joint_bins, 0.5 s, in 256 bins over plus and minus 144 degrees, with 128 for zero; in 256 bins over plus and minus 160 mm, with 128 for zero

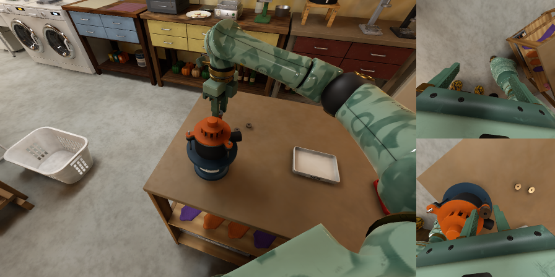R joints 78 39 -65 89 123 -129 -119, 518 -237 203, 0 0 -100, 52 -85 0, 34. L joints 131 71 -106 104 154 -132 81, 404 402 358, 0 0 -100, 0 -100 0, 110. Torso joints 388. Base. Head -23 48. Camera 122 -31 573, 61 -26 -74, -39 -92 0

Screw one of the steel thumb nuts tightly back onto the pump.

125 127 133 128 128 123 101 28 128 128 128 128 128 128 128 255 128 128 128 128 128 128
